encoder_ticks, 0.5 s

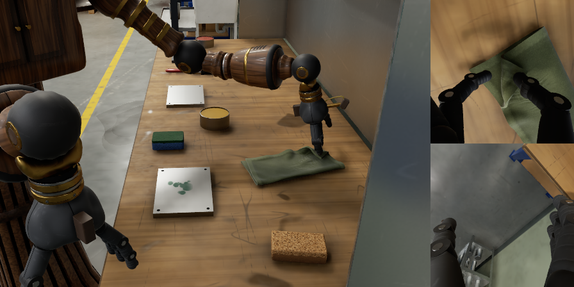R joints 53 0 61 0 -114 -90, 699 -236 181, 0 0 -100, 0 100 0, 126, tips 0 -75 145, 23 74 147, 0 74 147, -23 74 147. L joints 31 33 61 24 -82 100, 629 572 40, 22 14 -97, 43 -90 -3, 29, tips 0 25 145, 23 -103 128, 0 -22 146, -23 -104 128. Torso joints 863. Camera 1120 -424 614, -59 66 -47, 74 67 0
2648,2048,2746,2048,750,1024,126,0,-75,145,23,74,147,0,74,147,-23,74,147,2401,2428,2747,2320,1116,3185,29,0,25,145,23,-103,128,0,-22,146,-23,-104,128,863

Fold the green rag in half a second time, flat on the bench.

2649,2048,2744,2048,751,1024,126,0,-75,145,23,74,147,0,74,147,-23,74,147,2322,2454,2930,2397,1033,3103,30,0,24,145,23,-103,128,0,-23,147,-23,-103,128,863
